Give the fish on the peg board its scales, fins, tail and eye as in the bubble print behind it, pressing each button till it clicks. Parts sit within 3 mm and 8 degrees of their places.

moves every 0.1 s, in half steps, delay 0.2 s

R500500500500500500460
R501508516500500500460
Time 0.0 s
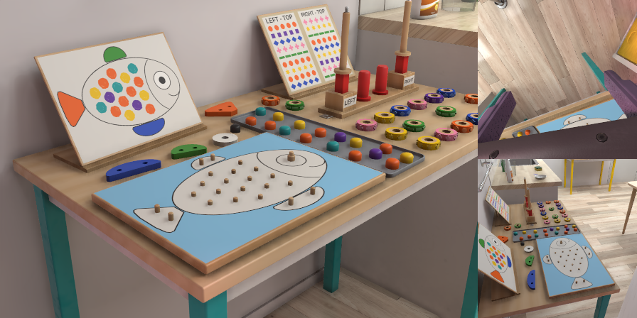C523 R568527376501600500415501448110e591504296

R503522542500498502460
R506538572500496502500
R510550594500496500460e447478558
R511558605500496500460e440478571
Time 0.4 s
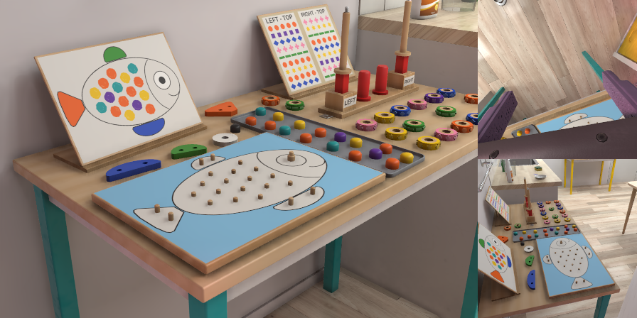C523 R568532384500600500415500447092e586503301

R511562609502494500460e438482581
R511566609502494500461
R511566609502494500500
R511566609502494500500
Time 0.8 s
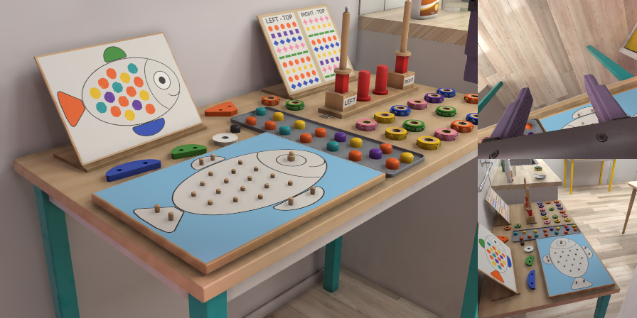C523 R570545407500600499418500443050e573499318

R511564609
R511564609502494502500
R511566609502494502500
R509566610502494500500
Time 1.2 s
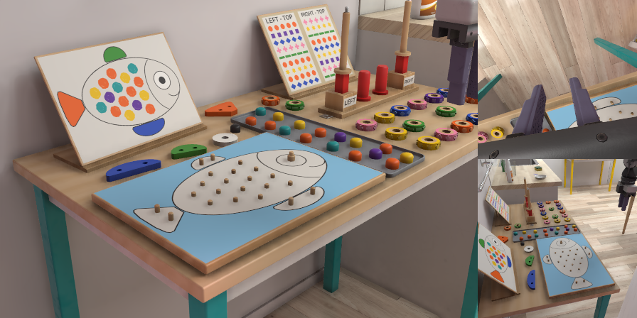C523 R572559430500600500420500440031e561500341

R509566610502494500500
R509566610502494500500
R509566610502494500500
R509566610500494500500
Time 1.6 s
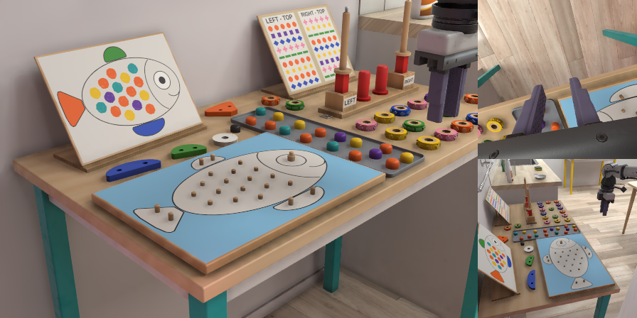C523 R574573454500600500423500437031e556506366

R509566610500494502500
R509562608502494502500
R508558604502494500500
R507548588
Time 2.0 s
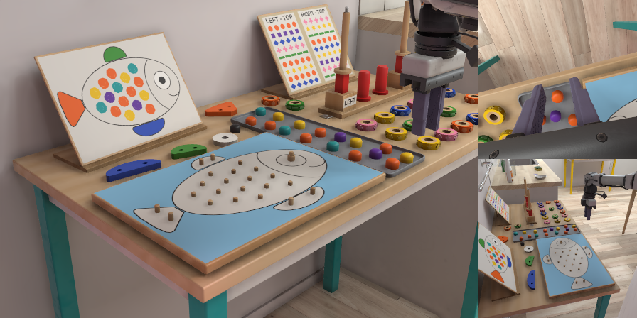C523 R576587477500600499426500433031e558515390

R505536566
R503520540502498502500
R501508518
hold
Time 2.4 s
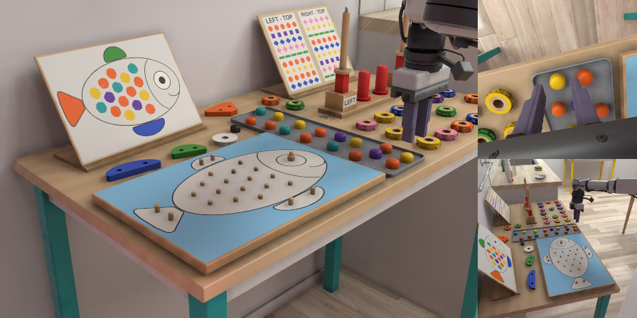C523 R578595491500600500427500432031e562521404

hold
R498504498
R492520501
R486538503
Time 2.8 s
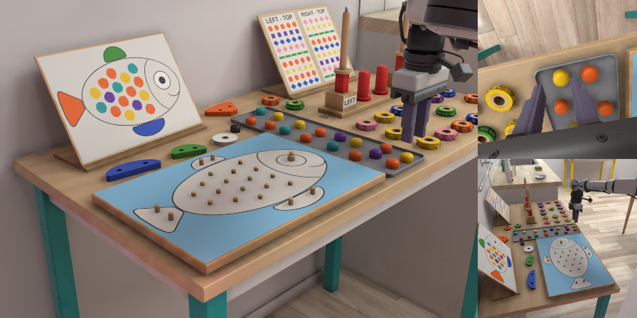C523 R577595492500600500427500431031e562521405

R490540503
R498532502
R500520500
R500512500
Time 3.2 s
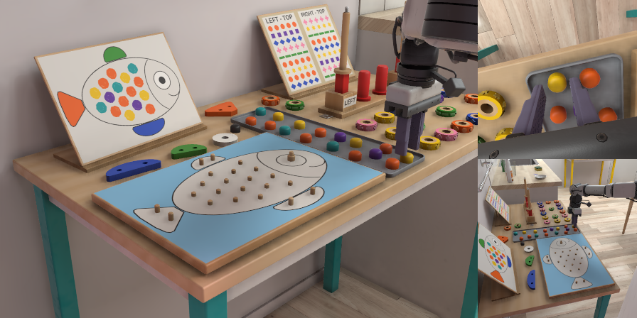C523 R576603492500600500427500431031e563525406

R500506500
hold
hold
R500500500500500500469
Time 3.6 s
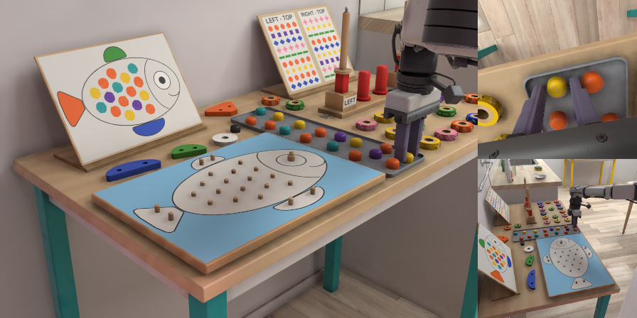C523 R576605492500600500427500431031e563526406

hold
hold
hold
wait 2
R500496500
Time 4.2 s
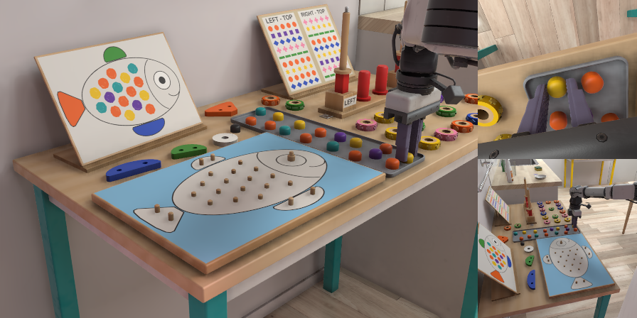C523 R576605492500600500427500431023e563526406

R500478500
R496460498
R479450488500496500500
R458452473500490500500
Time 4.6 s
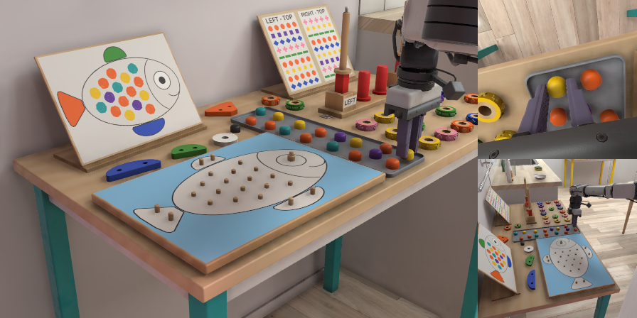C523 R575600492500600500427500431023e562524405

R439462461500486498500
R422472450500482500500
R411484445500480500500
R407494441498480500500
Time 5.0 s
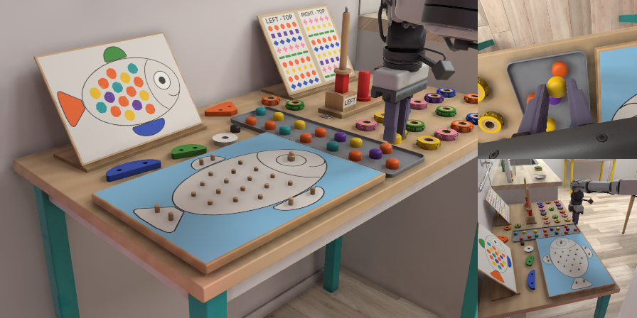C523 R563592484500600500435500424023e559519395

R405498439498480500500
R405500439500478500500
R405500439500478500500
R403502440500480502500
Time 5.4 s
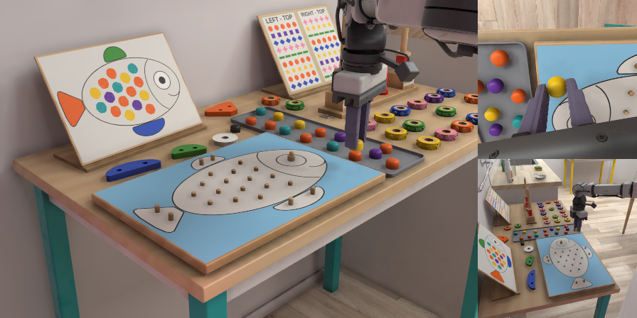C523 R543591471500600500447500415023e555519383

R405502441500480502500
R407500441500478500500
R413500445498480500500
R422502452498484500500
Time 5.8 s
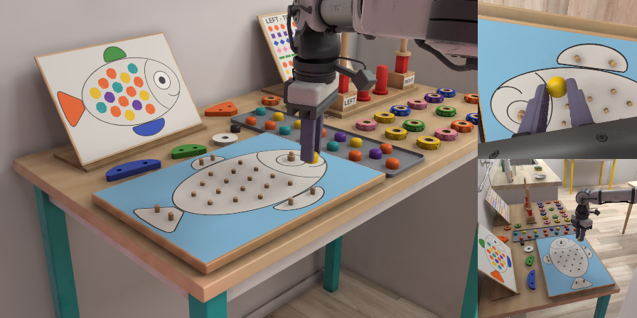C523 R523591458500600500461500408023e554520375

R441504463500486500500
R458506473500490502500
R477504486
hold
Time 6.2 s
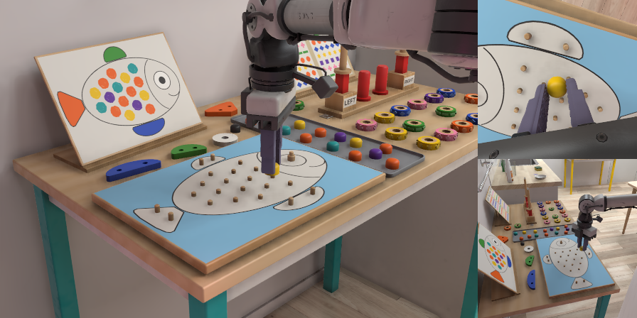C523 R509592450500600500471500404023e554522372

R500498500500500500500
hold
hold
hold
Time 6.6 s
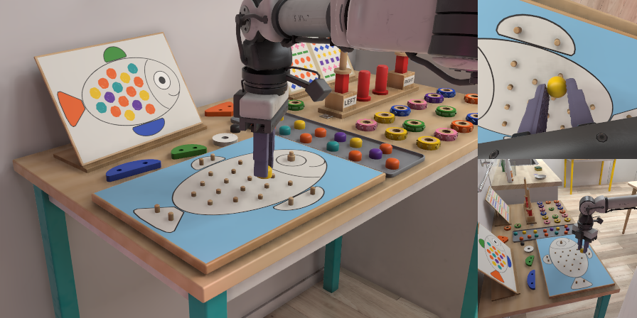C523 R508592449500600500471500404023e554522372

R494518498
R490536497
R492538497
R496526498
R500516500
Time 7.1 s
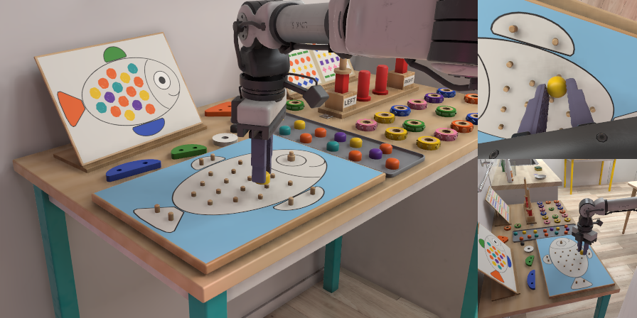C523 R507596449500600500471500404023e553525373

R500514500
R500514500
R500512500
R500514500
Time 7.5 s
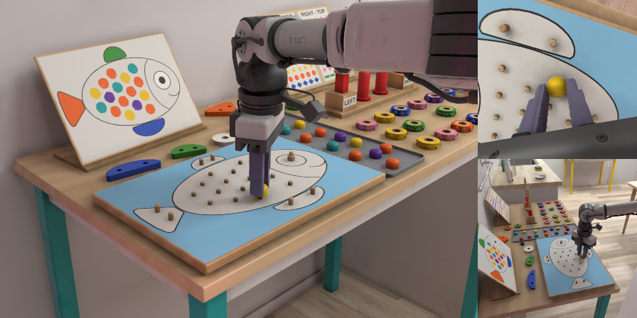C523 R507600448500600500471500404023e553526373

R500514500
R500514500
R500514500
hold
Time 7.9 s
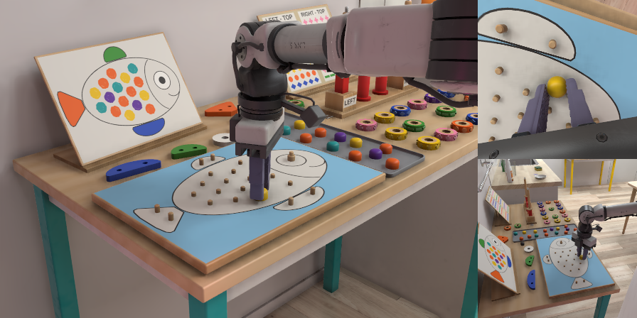C523 R507601448500600500471500404023e553527373

hold
R498502500
hold
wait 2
R500500500
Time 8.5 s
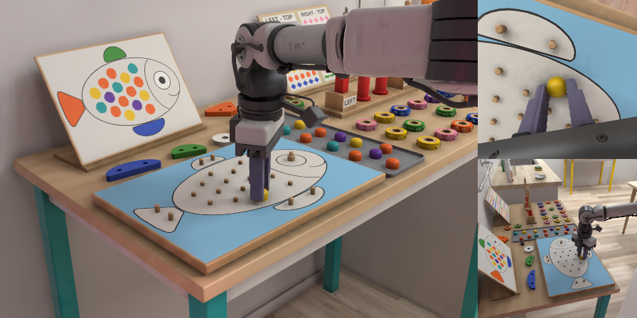C523 R507601448500600500471500404023e553527373

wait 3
R500500500500500500510
R500500500500500500508
hold
hold
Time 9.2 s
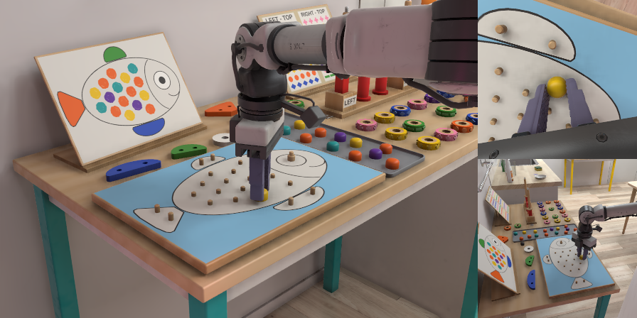C523 R507601448500600500471500404023e553527373

hold
hold
R500494500
R500474500
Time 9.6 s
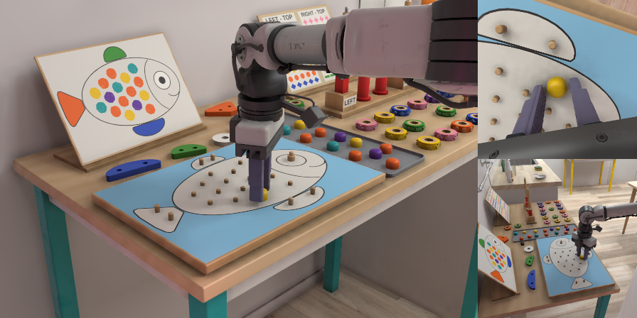C523 R507601448500600500471500404031e553527373

R504456504
R523458514500506500500
R544468529500512500500
R567480541500516500500
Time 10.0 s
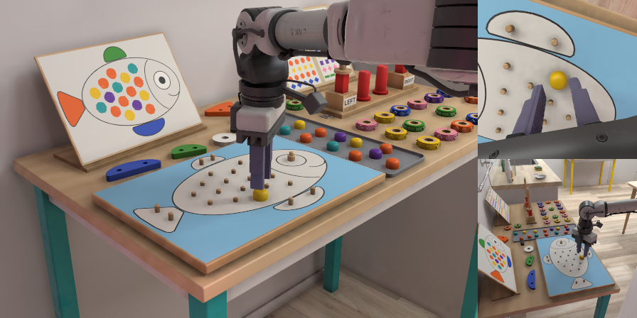C523 R509594450500600500470500405031e553523372

R584488551500520500500
R595494557500524500500
R601498560500524498500
R603500562500524498500
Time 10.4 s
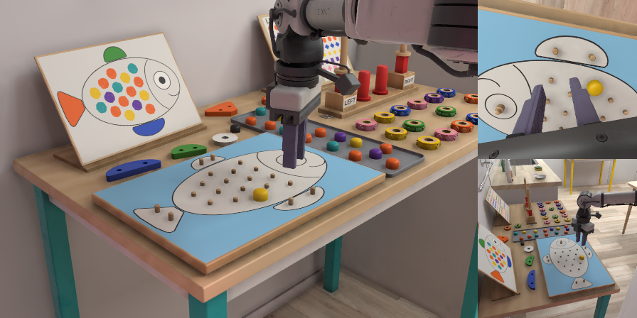C523 R526591460499600500456500410031e554520376

R601502562500524500500
R601500562500524500500
R599500560500524500500
R593504555500524500500
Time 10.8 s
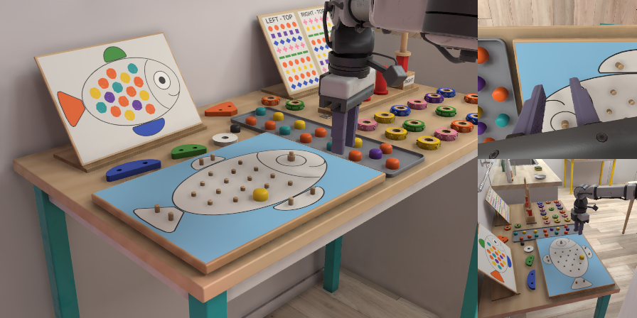C523 R547591474500600500441500419031e556519385

R580510548500520498500
R561518537500514498500
R542522527502510500500
R521514512502506500500
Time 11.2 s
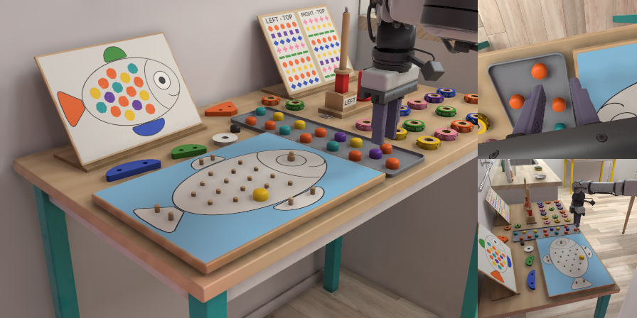C523 R565593484500600500430500429031e559520396

R506504504
hold
hold
R500520498
R500540498
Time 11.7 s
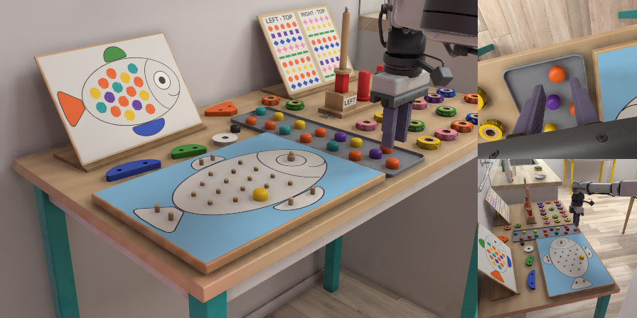C523 R567595486500600500428500431031e559521397

R500542498
R500532500
R500520500
R500514500
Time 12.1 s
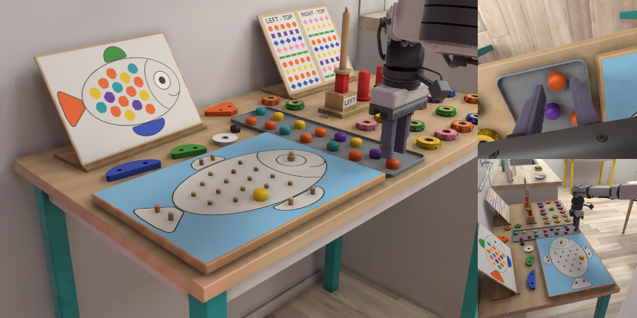C523 R567602486500600500428500431031e559525398

hold
hold
hold
R500500500500500500469
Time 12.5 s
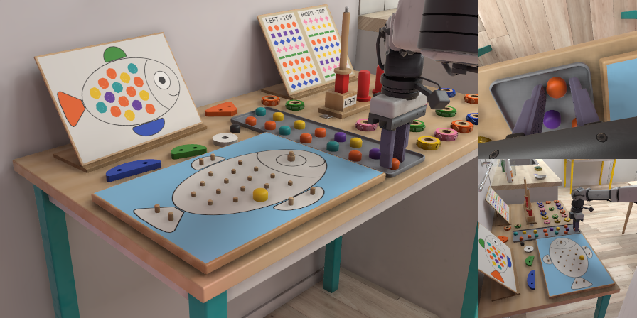C523 R567605486500600500428500431031e559526398

hold
hold
hold
hold
hold
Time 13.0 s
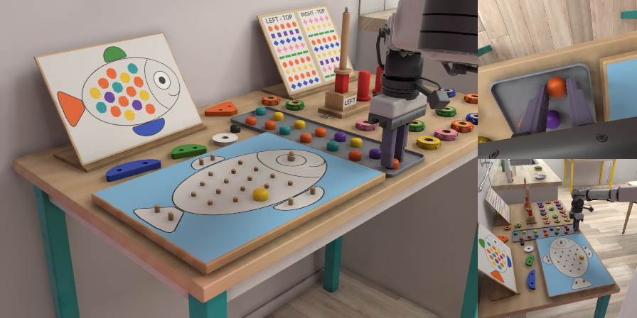C523 R567605486500600500428500431023e559526398

R500488500
R500468500
R490452495
R469450484
R446456472
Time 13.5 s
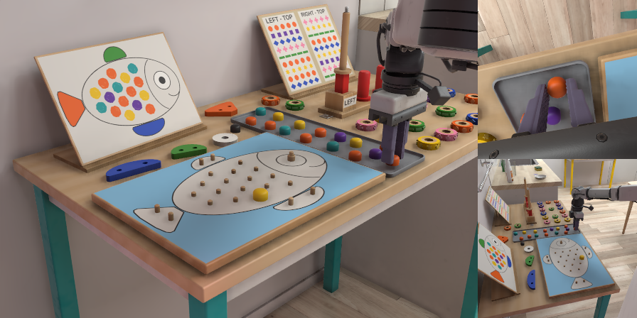C523 R567600486500600500428500431023e559523397

R427466464
R414478455
R408490451
R402496450
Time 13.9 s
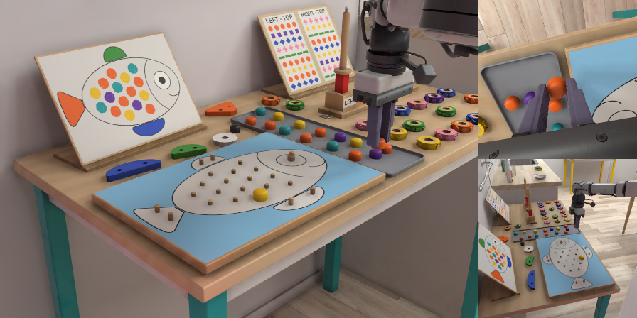C523 R555592479500600501428500431023e557520388

R402500450498500500500
R408502451
R416502457
R429502466
